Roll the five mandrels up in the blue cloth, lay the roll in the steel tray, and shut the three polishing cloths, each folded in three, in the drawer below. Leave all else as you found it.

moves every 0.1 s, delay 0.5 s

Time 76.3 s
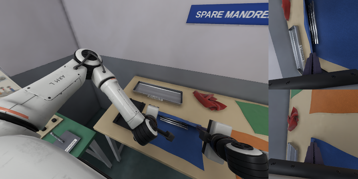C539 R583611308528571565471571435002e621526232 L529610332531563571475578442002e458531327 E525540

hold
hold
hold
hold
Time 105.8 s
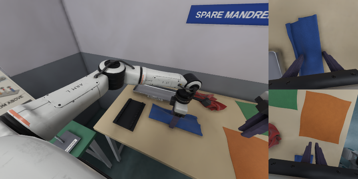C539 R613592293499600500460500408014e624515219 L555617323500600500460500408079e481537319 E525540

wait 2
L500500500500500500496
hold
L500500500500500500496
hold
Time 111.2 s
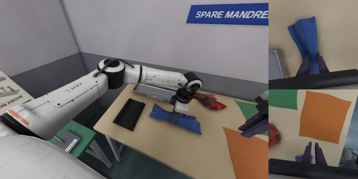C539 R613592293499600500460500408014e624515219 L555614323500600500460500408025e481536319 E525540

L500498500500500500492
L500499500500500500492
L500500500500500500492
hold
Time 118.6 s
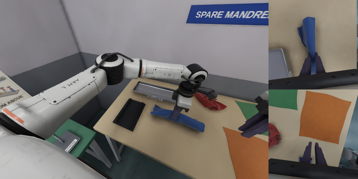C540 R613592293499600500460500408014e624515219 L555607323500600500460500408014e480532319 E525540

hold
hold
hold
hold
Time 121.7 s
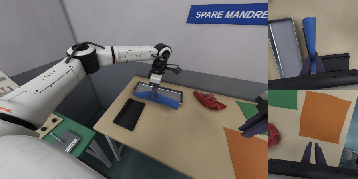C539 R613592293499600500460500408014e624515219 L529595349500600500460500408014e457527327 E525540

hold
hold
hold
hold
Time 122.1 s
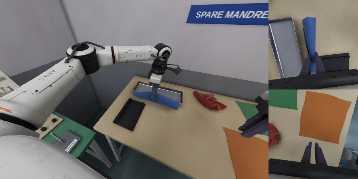C540 R613592293499600500460500408014e624515219 L529595349500600500460500408014e457527327 E525540

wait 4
L502502505
L504506510501500500500
L505508513
L505508513
L506507515501500500500
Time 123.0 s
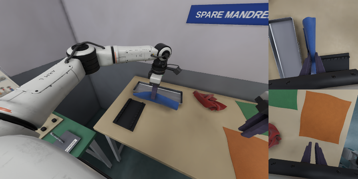C540 R613592293499600500460500408014e624515219 L529595349500600500460500408014e457527327 E525540

L507506518502500499500
L507502517504500498500
L506499514504500498500
L505498512504500498500
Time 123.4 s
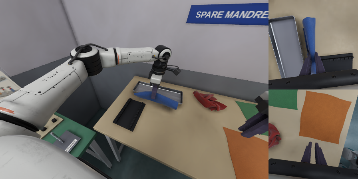C540 R613592293499600500460500408014e624515219 L531599354500600500460500408014e462529326 E525540

L506498512504500498500
L506498512504500499500
L505498512504500499500
L505498512504500498500
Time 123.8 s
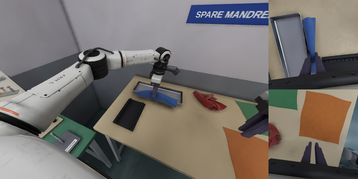C540 R613592293499600500460500408014e624515219 L534601360501600504460504408014e466531325 E525540

L505498513504500498500
L505498512505500498500
L505498512505500498500
L505499510504500498500
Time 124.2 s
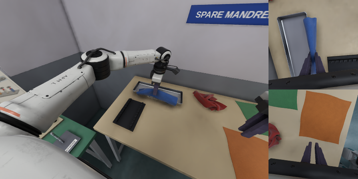C540 R613592293499600500460500408014e624515219 L537601366503600509460510409014e468531324 E525540

L504501509503500498500
L504501509503500499500
L504500508503500499500
L502499504502500499500
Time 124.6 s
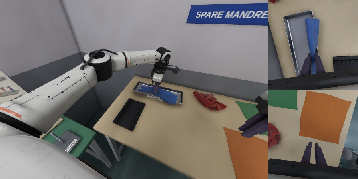C540 R613592293499600500460500408014e624515219 L539602372507598516461517410014e469532324 E525540

hold
L500498500
hold
hold
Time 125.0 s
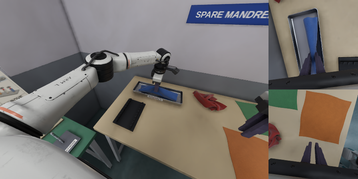C540 R613592293499600500460500408014e624515219 L541603376508598520461521410014e471533323 E525540

hold
hold
hold
hold
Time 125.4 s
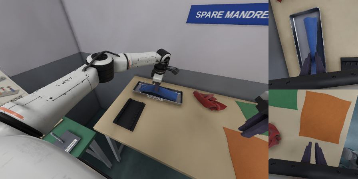C540 R613592293499600500460500408014e624515219 L541603377509597521461523411014e471533323 E525540

L500498500
L501500502501500499500
L502501503
L501502503
L502502503501500499500
L502502503502500499500
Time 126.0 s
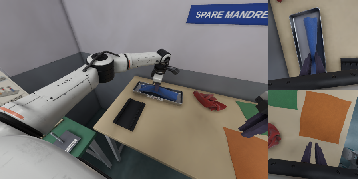C540 R613592293499600500460500408014e624515219 L541603377509597521461523411014e471533323 E525540

L502501504
L502501504
L502502503501500499500
L502502503502500499500
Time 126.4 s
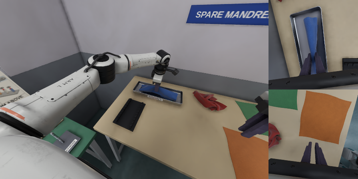C540 R613592293499600500460500408014e624515219 L542605378510597522461524411014e472534323 E525540

L501502504502500499500
L502502504502500499500
L502502503
L501502503502500500500
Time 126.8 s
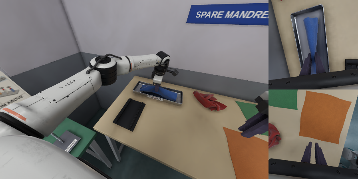C540 R613592293499600500460500408014e624515219 L543607380511597524462526411014e473535322 E525540

L501502503
L501503504501500499500
L502503504502500499500
L502503505502500499500
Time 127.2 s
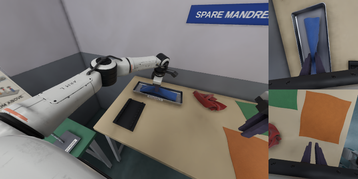C540 R613592293499600500460500408014e624515219 L544608381511596526462528412014e474537322 E525540

L502502505502500499500
L502503504
hold
hold
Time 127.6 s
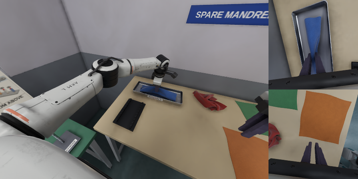C539 R613592293499600500460500408014e624515219 L544610383512595528462531413014e474538322 E525540

hold
hold
L500500501
L500501501
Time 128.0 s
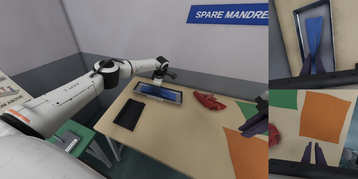C539 R613592293499600500460500408014e624515219 L545611385513595530462532413014e476539321 E525540

L500502500501500500500
L500503500
L500504501
hold
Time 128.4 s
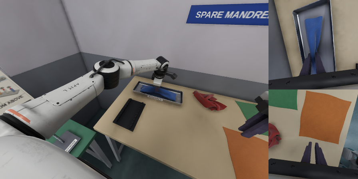C539 R613592293499600500460500408014e624515219 L545611385513595530462532413014e476539321 E525540

L500499499
hold
L500500500
hold
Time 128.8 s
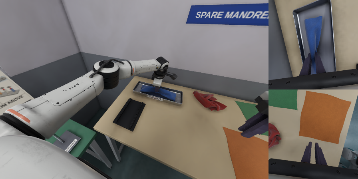C539 R613592293500600500460500408014e624515219 L545611385513594531462533414014e475539322 E525540

hold
hold
L500501500500500500510
L500501500500500500505
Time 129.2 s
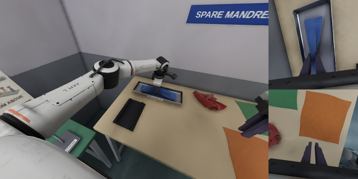C539 R613592293499600500460500408014e624515219 L545611385513594530462533413014e475539321 E525540

hold
hold
hold
hold
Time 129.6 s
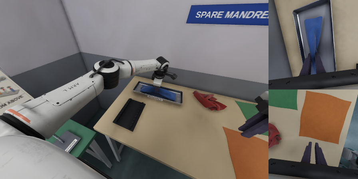C539 R613592293499600500460500408014e624515219 L545611385513594530462533413014e475539322 E525540

L500499500500500500507
hold
hold
hold
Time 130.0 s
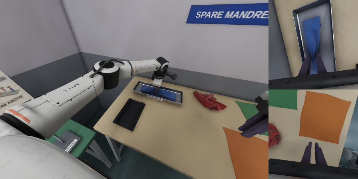C539 R613592293499600500460500408014e624515219 L545612385513594530462533413019e475539321 E525540

L500500500500500500508
hold
hold
hold
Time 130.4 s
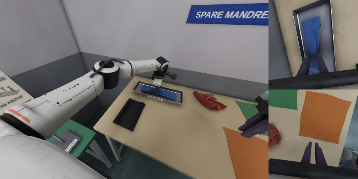C539 R613592293499600500460500408014e624515219 L545611385513594530462533413026e475539321 E525540

hold
hold
hold
L498492497
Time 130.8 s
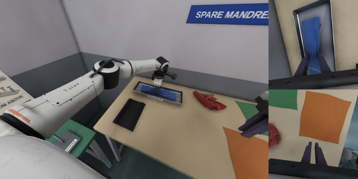C539 R613592293499600500460500408014e624515219 L545611385513594530462533413034e475539321 E525540

L496483494499500500500
L495474492497500500500
L495469488496500501500
L492467483493500503500
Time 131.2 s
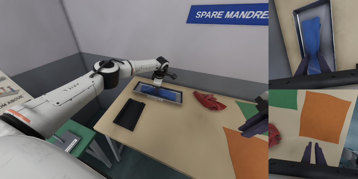C539 R613592293499600500460500408014e624515219 L545611385513594530462533413034e475539321 E525540

L491469478491500504500
L494481485494500503500
L498494495
hold
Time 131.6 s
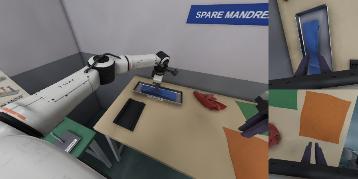C539 R613592293499600500460500408014e624515219 L543599380512596526462529412034e471532323 E525540

hold
L496499482497500501500
L492498464495500502500
L491497459495500502500
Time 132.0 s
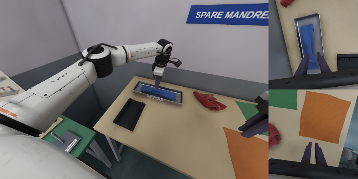C539 R613592293499600500460500408014e624515219 L541592375509598519461521410034e470528323 E525540

L491498458495500503500
L492499458495500503500
L491498458494500502500
L491497458494500502500
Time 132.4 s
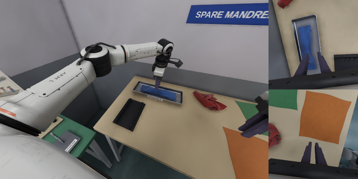C539 R613592293499600500460500408014e624515219 L539592368507598516461517410034e466526324 E525540

L491498458494500503500
L492498458494500503500
L492498461495500502500
L495499476
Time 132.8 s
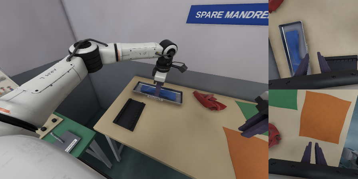C539 R613592293499600500460500408014e624515219 L535591349504600509460510409034e459524326 E525540

L498500492498500501500
hold
hold
hold
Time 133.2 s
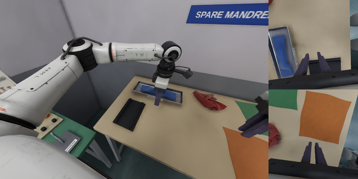C539 R613592293499600500460500408014e624515219 L531590330500600501460501408034e456523327 E525540

E498500
E482502
E452505
E419509
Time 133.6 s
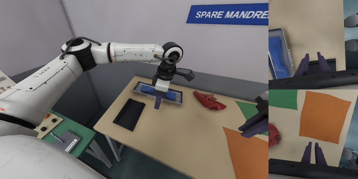C539 R613592293499600500460500408014e624515219 L531590329500600500460500408034e456523327 E525540

E396512
E390512
E403511
E434507
hold
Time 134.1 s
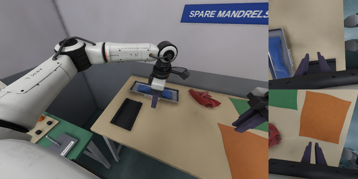C540 R605592306499600500471500404014e624515234 L519590332500600500471500404034e445523321 E518541

hold
hold
hold
hold
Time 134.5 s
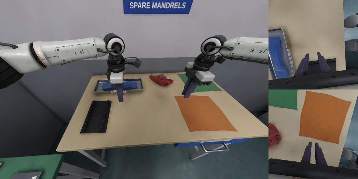C543 R562591345500600500516500401014e610514288 L473589331500600500515500401034e411522289 E493544

hold
R499501516503503500516
R498501533506506500500
R497501539506507501500
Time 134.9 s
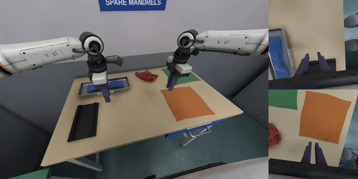C544 R552591350500600500523500403014e605514297 L465588329500600500523500403034e406522282 E488544

R497501538506507501500
R497501538507507500500
R497501538508506500500
R497501539508506501500
R498501538507507501500e479501511
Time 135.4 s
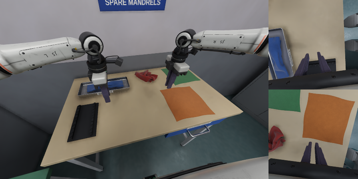C544 R552591359500600505518505402014e601515300 L465588329500600500523500403034e406522282 E488544

R498501538507507500500e477502511
R497501538507507500500
R497501538507507500500
R498502537507506500500 L500500500
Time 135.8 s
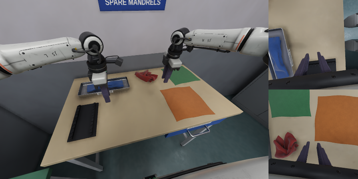C544 R551591376500599515508515401030e593517306 L465588329500600500523500403034e406522282 E488544

R498509531506505500500
R498516525505505500500
R498519522505505500500
R498518520504504499500
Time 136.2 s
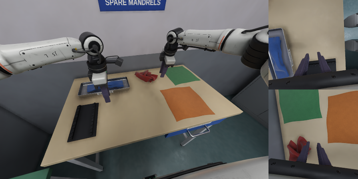C544 R550592393501597524497524403030e582520311 L465589329500600500523500403034e406522282 E488544

R499511512503502499500
hold
R501499501
hold
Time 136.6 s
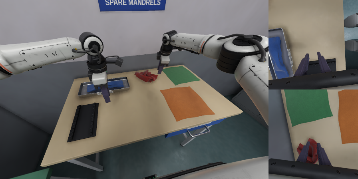C544 R549598407504595532488532406030e570527314 L465589329500600500523500403034e406522282 E488544

hold
hold
hold
R501510507502503500504
